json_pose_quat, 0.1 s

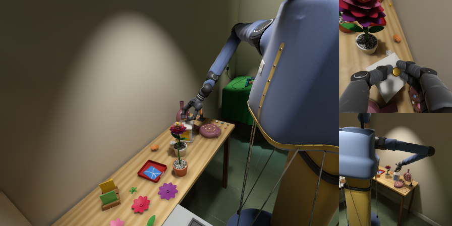R 513 -434 191, 61 19 -77, 62 -72 31, 11, tips 0 -17 176, 15 11 175, -15 20 178. Base. Camera 415 698 883, 16 -86 -48, -99 -12 -12
{"arm": {"position": [0.513, -0.434, 0.191], "rotation": [0.035, 0.865, 0.370, 0.338], "gripper": 0.011, "thumb": [0.000, -0.017, 0.176], "index": [0.015, 0.011, 0.175], "middle": [-0.015, 0.020, 0.178]}, "base": [0.000, 0.000, 0.000]}

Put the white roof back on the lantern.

{"arm": {"position": [0.512, -0.435, 0.187], "rotation": [0.033, 0.863, 0.374, 0.338], "gripper": 0.000, "thumb": [0.000, -0.010, 0.173], "middle": [-0.015, 0.008, 0.174]}}
